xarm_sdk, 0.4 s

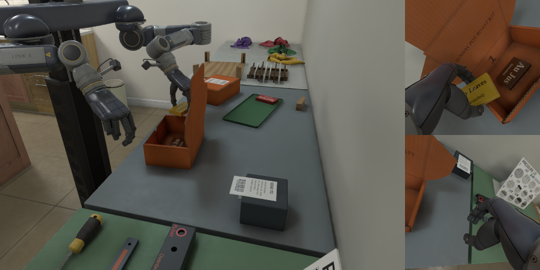R 474 -231 169, 0 0 -100, 100 -1 0, 28, tips 15 25 124, 24 68 125, 6 69 125, -10 41 66, -22 39 60. L 414 117 122, 0 0 -100, -100 -4 0, 53, tips 15 -11 124, 23 -79 125, 7 -79 125, -10 -43 56, -22 -41 51. Base. Camera 1030 -653 539, -49 72 -48, 83 56 -1
right.set_servo_cartesian([473.7, -231.4, 169.1, 179.8, 0.2, 89.4])
right.set_gripper_position(252)
right.move_thumb(14.6, 25.1, 124.5)
right.move_index(23.7, 68.4, 125.5)
right.move_middle(6.4, 68.7, 125.4)
right.move_ring(-9.8, 40.6, 65.9)
right.move_little(-21.6, 39.4, 59.6)
left.set_servo_cartesian([414.1, 116.8, 121.6, 179.9, -0.1, -87.7])
left.set_gripper_position(469)
left.move_thumb(14.8, -11.0, 124.4)
left.move_index(23.5, -78.8, 125.3)
left.move_middle(6.6, -79.2, 125.4)
left.move_ring(-9.7, -43.2, 55.8)
left.move_little(-21.8, -41.3, 50.7)
base.move(0.0, 0.0, 0.0)

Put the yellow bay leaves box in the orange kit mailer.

right.set_servo_cartesian([473.2, -232.3, 169.0, 179.8, 0.0, 89.4])
right.set_gripper_position(250)
right.move_thumb(14.8, 24.8, 124.5)
right.move_index(23.9, 68.2, 125.6)
right.move_middle(6.3, 68.7, 125.8)
right.move_ring(-9.9, 40.6, 66.0)
right.move_little(-21.4, 39.4, 59.7)
left.set_servo_cartesian([453.6, 29.9, 117.7, 179.7, 0.1, -70.3])
left.set_gripper_position(337)
left.move_thumb(15.7, -22.5, 123.5)
left.move_index(22.8, -72.5, 124.5)
left.move_middle(6.5, -72.8, 124.2)
left.move_ring(-9.8, -43.4, 55.6)
left.move_little(-21.4, -41.3, 50.7)
base.move(-0.1, -0.1, 0.0)
